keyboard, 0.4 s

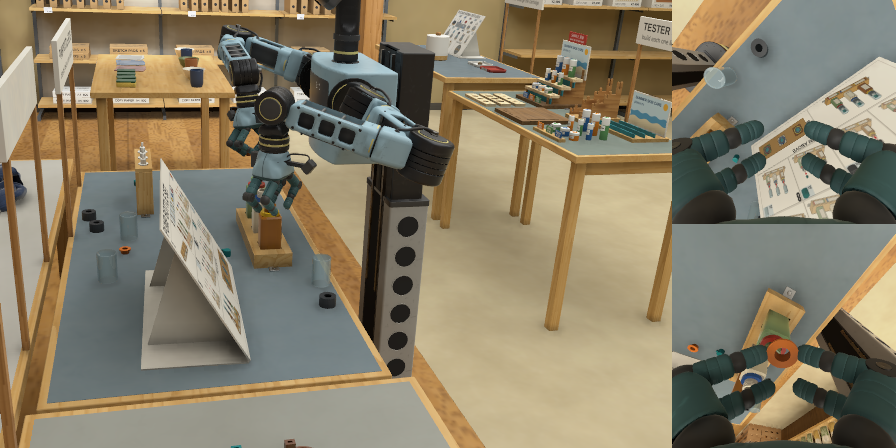R -184 550 1910, 15 98 -15, 73 -1 69, 22, tips 19 -20 109, 19 18 109, -19 16 107, -19 -16 107. L -101 528 1437, 0 100 0, -44 0 -90, 34, tips 19 25 109, 19 -25 110, -19 -25 110, -19 25 110. Base. Camera 728, 2 35 94, 100 -5 0

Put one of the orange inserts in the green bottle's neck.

R> d15 r1 s34 q1 x14
